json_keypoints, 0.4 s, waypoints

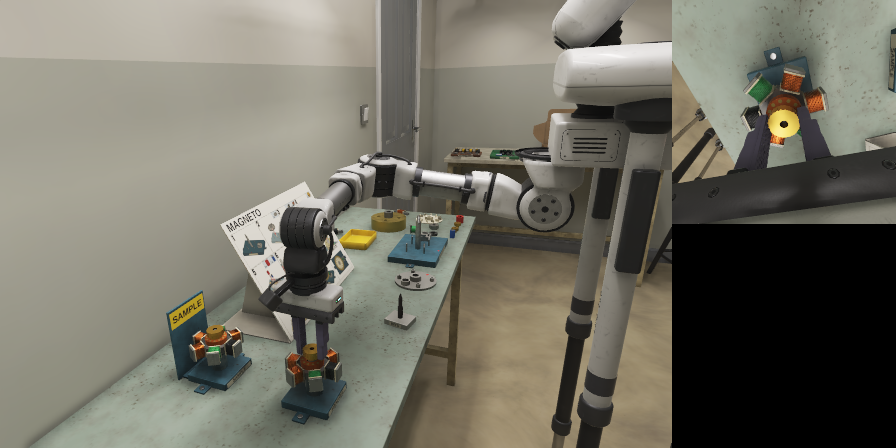R 603 399 105, 0 0 -100, 100 -6 0, 30. Base. Camera 295 989 551, 37 -87 -31, -92 -38 -4
{"arm": {"points": [603.4, 399.4, 224.9, 577.9, 400.7, 104.9, 628.2, 397.7, 104.8]}, "base": [0.0, 0.0, 0.000]}

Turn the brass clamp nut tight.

{"arm": {"points": [603.9, 399.3, 223.8, 597.6, 406.9, 103.8, 608.5, 389.7, 103.9]}}
